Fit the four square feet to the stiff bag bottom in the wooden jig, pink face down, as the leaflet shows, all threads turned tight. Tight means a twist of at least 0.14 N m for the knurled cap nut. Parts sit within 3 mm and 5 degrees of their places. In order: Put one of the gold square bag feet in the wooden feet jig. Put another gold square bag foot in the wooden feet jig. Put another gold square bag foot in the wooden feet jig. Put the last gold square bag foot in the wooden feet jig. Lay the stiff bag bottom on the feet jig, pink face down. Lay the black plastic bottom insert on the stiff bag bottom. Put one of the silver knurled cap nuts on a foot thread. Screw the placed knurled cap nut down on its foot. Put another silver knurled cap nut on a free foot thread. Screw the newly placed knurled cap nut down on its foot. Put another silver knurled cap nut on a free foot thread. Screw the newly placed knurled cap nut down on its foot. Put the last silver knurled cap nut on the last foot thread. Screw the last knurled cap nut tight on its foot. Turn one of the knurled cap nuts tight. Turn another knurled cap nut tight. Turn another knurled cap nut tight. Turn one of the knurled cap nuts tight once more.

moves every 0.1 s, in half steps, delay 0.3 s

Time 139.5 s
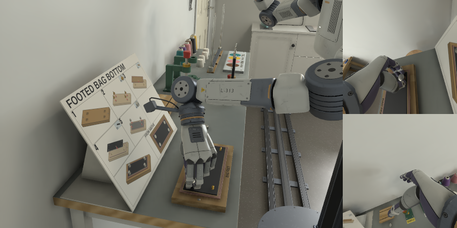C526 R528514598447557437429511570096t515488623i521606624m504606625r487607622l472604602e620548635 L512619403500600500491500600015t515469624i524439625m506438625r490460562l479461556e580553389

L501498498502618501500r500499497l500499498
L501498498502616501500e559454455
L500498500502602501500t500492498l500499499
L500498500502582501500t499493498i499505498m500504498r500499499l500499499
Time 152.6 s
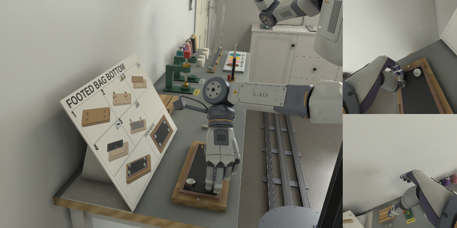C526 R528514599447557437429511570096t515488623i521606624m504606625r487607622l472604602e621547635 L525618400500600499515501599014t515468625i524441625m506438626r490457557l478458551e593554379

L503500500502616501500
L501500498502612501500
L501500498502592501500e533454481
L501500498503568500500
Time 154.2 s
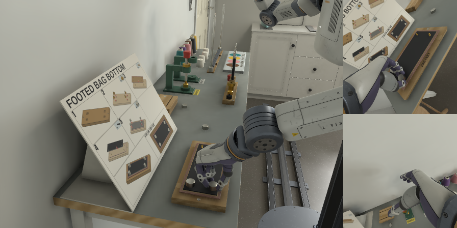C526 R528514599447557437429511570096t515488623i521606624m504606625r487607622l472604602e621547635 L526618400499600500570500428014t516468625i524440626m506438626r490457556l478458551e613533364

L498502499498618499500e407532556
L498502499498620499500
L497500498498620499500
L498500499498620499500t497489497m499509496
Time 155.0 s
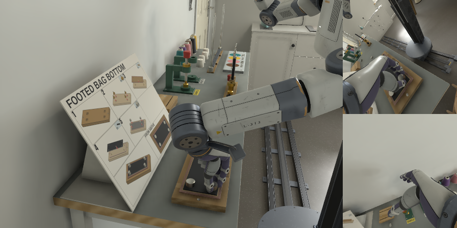C526 R528514598447557438429511570096t515488623i521606624m504606625r487607622l472604602e621547635 L526618399499600501430500429014t515468625i524440626m506438626r490457556l478458551e583543383

hold
L500500500498502499500
hold
Lt499492497i500502499m500506497
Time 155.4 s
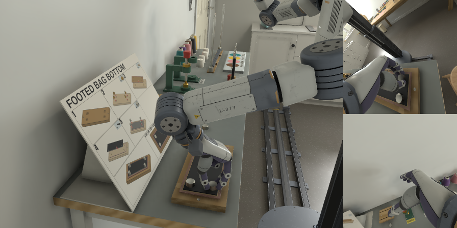C526 R528514599447557437429511570096t515488623i521606624m504606625r487607622l472604602e621547635 L526618399500600500404500472014t515468625i524440626m506439626r490457556l478458551e575543391

L500500500500496500500t500498499i500501500m500502499
L500500500500482500500t500501500i500499500m500499500
L500500500500442500500t500503500i500496500m500497500
L500500500500402500500t500505500i500494500m500495500r500500501e536502462
L501502498500384500500t500505500i500493500m500494500r500501504l500500503
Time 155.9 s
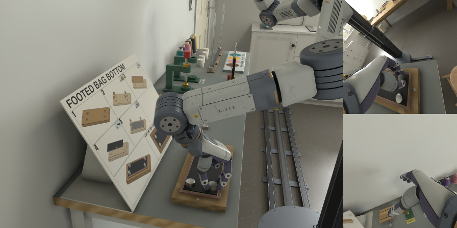C526 R528514598447557437429511570096t515488623i521606624m504606625r487607622l472604602e621547635 L526618399500600500404500472015t515469625i524440625m506438626r490457556l478458551e575543391

L501500498500380500500t500503500i499495500m500497500l500501504
L503500500500380500500t500500499i499498500m501500500r500502507l501502506e591488427
L503498500502378501500t500499500i500501500
L503498500500378503500t500499500i500501500r500501505l501500502
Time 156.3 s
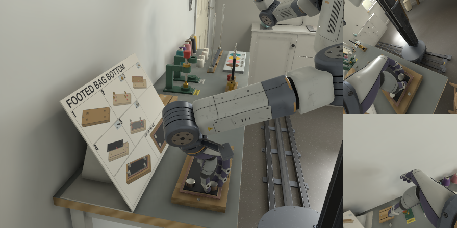C526 R527514598447557437429511570096t515488623i521606624m504606625r487607622l472604602e621547635 L525618399500600500436500423025t515473625i524434626m506433626r490458557l478459552e581543384

L503498500500384503500r500500502l500500502e589462446
L502498501502400501500r500500502
L500500503502418501500
L500502503499426502500
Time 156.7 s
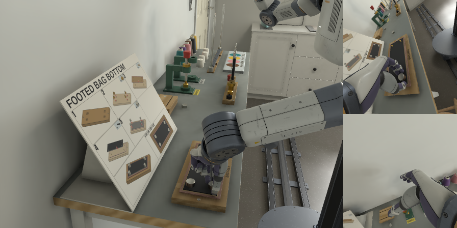C526 R528514598447557437429511570096t515488623i521606624m504606625r487607622l472604602e621547635 L526618399501600499517499402026t515474625i524433626m507433626r490460564l478460557e601540370

L502500501499436502500
L502498501502446501500l501501501
L502500501502450501500
L500500503502452501500
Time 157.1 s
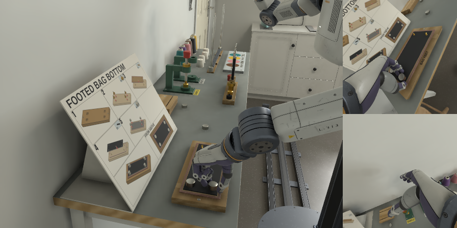C526 R528514598447557437429511570096t515488623i521606624m504606625r487607622l472604602e621547635 L526618399501600499573499432025t515473625i524433626m507433626r490460566l478460559e612533364

L500500503500452500500
L500502500500448500500
L498500499500442500500
L498500499500442500500
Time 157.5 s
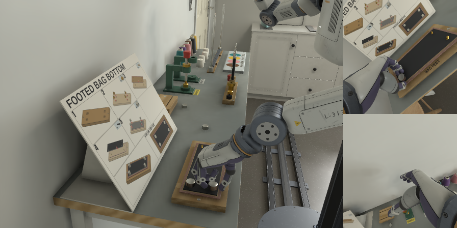C526 R528514598447557437429511570096t515488623i521606624m504606625r487607622l472604602e621547635 L526618400500600500593500463025t515473625i524433626m507433626r490460566l479461560e615531363

L496498499500440500500
L497500500500422500500
L499500502500398500500
L497500500499384502500e437542531
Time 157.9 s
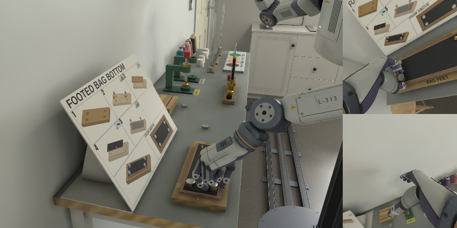C526 R528514598447557437429511570096t515488623i521606624m504606625r487607622l472604602e621547635 L526618400500600500600500501025t515473625i524433626m507433626r490460566l479461560e615532363

L497500500500380500500
L497500500498380499500
L499502502500378497500
L499502502500378497500e426544564
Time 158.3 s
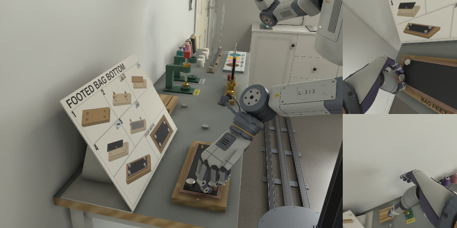C526 R528514598447557438429511570096t515488623i521606624m504606625r487607622l472604602e621547635 L526618400499600500578500563025t515473625i524433626m507433626r490460566l479461560e607539367

L502502501500380497500
L500500503500414497500
L503502502500460497500
hold
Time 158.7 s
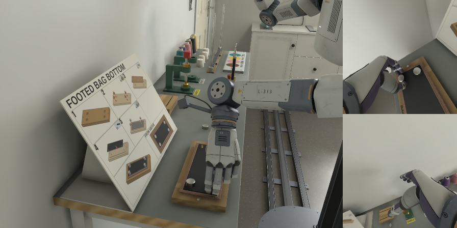C526 R527514598447557438429511570096t515488623i521606624m504606625r487607622l472604602e621547635 L525618400499600500514500599025t515473625i524433626m507433626r490460566l479461560e592549378

hold
L500500500
Lt500496500i500504500m500503500
L497500500500502500500t500493499i500504499m500504499r500500499l500499499
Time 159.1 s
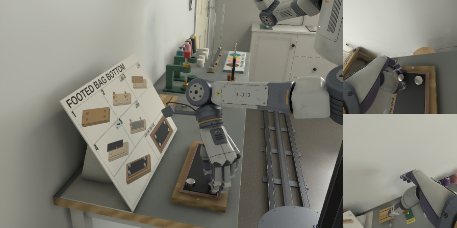C526 R527514598447557438429511570096t515488623i521606624m504606625r487607622l472604602e621547635 L526618400500600499464501593025t515473625i524433626m507433626r490460566l479461560e586553384

L498500499500506500500t500495500i500505500m500505500r500500499l500499500
L500500500500514500500t500493498i500503499m500504498l500500499
L501500498500532500500t501488496i499506498m499506497r500500497l500500498
L501500498500570500500t502484494i499507497m499507496l501500497e530472462
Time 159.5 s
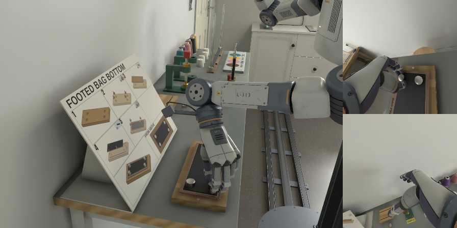C526 R527514598447557437429511570096t515488623i521606624m504606625r487607622l472604602e621547635 L525618400500600500465501594020t515471625i524436626m507435626r490460566l479461560e586553384

L500500500502602501500t501485495i499506498r500500497
L503498500502616501500t500485495i499506498m500507497r500500497l501499498
L503498500500618500500m500507498l501499498
L501500498500618500500r500500497l500500498
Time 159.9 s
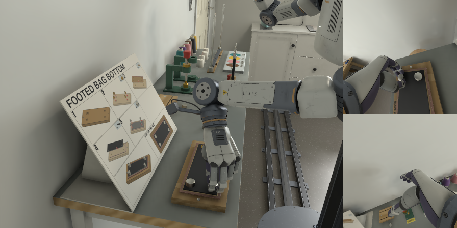C526 R527514598447557437429511570096t515488623i521606624m504606625r487607622l472604602e621547635 L525618400500600499491501600014t516467624i523439624m506438624r490460563l479461557e589550381

L501500498500618500500r500500497l500500498
L501498498502618501500
L501498498502608501500t499485495r500499497l500499498e548452475
L500498497502586501500
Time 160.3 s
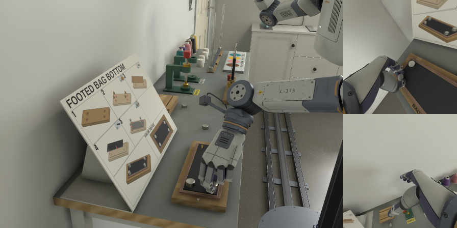C526 R528514598447557437429511570096t515488623i521606624m504606625r487607622l472604602e621547635 L526618400501600500567500574014t516467623i523439624m506438625r490460561l479460555e604542369

L498498499502566501500
L498498499502554501500r500499499l500499498
L498498499502552501500
L500498497502552501500t498486495r500499499
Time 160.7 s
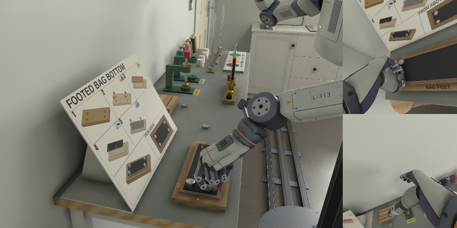C526 R528514598447557437429511570096t515488623i521606624m504606625r487607622l472604602e621547635 L526618400501600499600499507014t516467623i523439624m506438625r490459557l478459552e614533364

L500498497500550500500
L498498499500548500500
L500500500500550500500r499499500
L500500500500550500500e479504507
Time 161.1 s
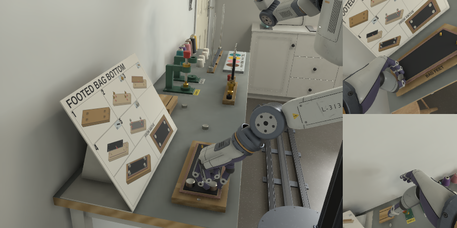C526 R528514598447557437429511570096t515488623i521606624m504606625r487607622l472604602e621547635 L526618400500600500595500469014t516467623i523439624m506438625r490458556l478458551e615531363

L500500500500558500500
L498500499500572500500
L500500500502582501500t499487496
L499500502502596501500
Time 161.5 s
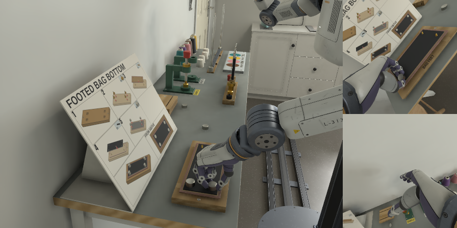C526 R528514598447557437429511570096t515488623i521606624m504606625r487607622l472604602e621547635 L526618399500600500582500442013t515467623i523439624m506438625r490458556l478458551e613531364

L499500502500608500500
L499500502498618499500e405528558
L497500500498620499500
L497498500498620499500t498488496i499505499
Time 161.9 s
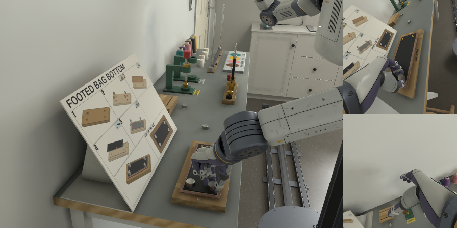C526 R528514598447557438429511570096t515488623i521606624m504606625r487607622l472604602e621547635 L526618399499600500534501406014t515467623i523439624m506438625r490457556l478458551e604537368

L500498500498620499500e417506572
L500498500498618499500
L499498502498616499500
L499500502497582498500t498489497m500507497
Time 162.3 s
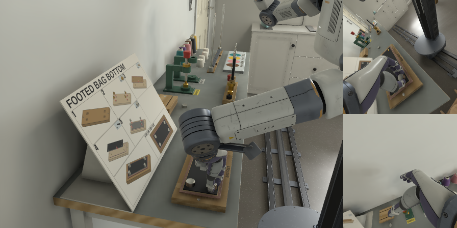C526 R527514598447557438429511570096t515488623i521606624m504606625r487607622l472604602e621547635 L526618399499600501452501412014t515467624i523439624m506438625r490457556l478458551e585542381

L500500500496538499500
Lt498490497i499504499m500506497
hold
Lt499491497
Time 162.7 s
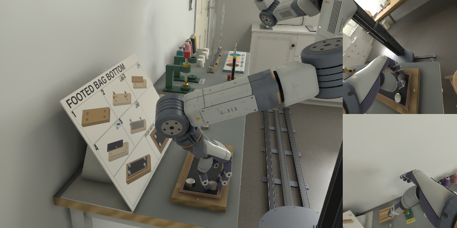C526 R527514598447557438429511570096t515488623i521606624m504606625r487607622l472604602e621547635 L525618399500600501405501468014t515467624i523439625m506437625r490457556l478458551e575542391

L499498502500498500500t499494498i500502499m500504498
L499498502500496500500t500499500i500501500m500501500
L500500500500476500500t500502500i500498500m500498500e504496495
L500500500500434500500t500504500i500496500m500497500
